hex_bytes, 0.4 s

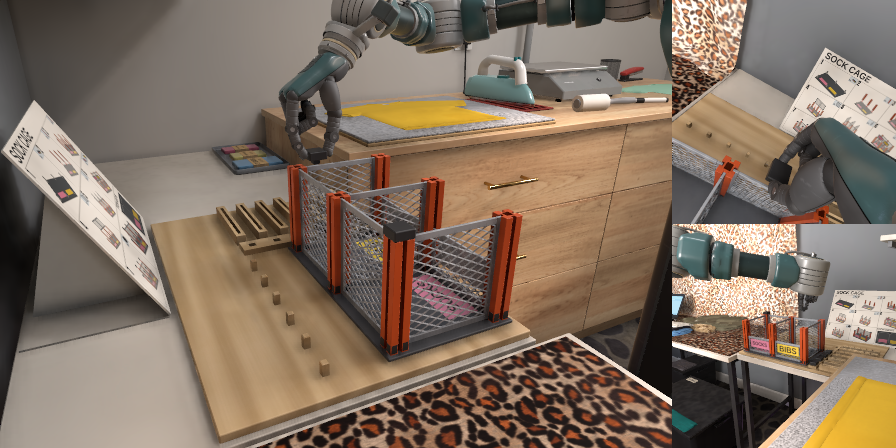R -32 178 714, 9 98 -19, -91 1 -42, 12, tips 15 29 124, 15 66 125, 7 45 62, -10 43 56, -22 42 51. Base. Camera 401, 0 39 92, 100 1 0

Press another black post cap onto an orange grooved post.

A8F792955800800800FFF7FF7F480D7F680080D800800800800800800800800800800800800
